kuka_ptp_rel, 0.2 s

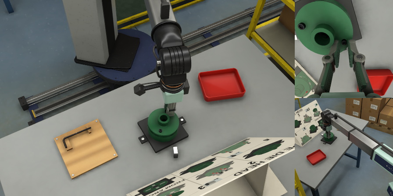R joints 66 91 198 192 0 -92 90, 398 -774 73, 0 1 -100, -41 91 1, 15. Torso joints 650. Base. Camera 461 -1328 944, -13 55 -83, 97 24 1

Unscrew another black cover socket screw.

PTP_REL {A1 -0.02, A2 -0.01, A3 -0.8, A4 -0.8, A5 -0.04, A6 -0.03, A7 -8.85}
GRIP(0.0)
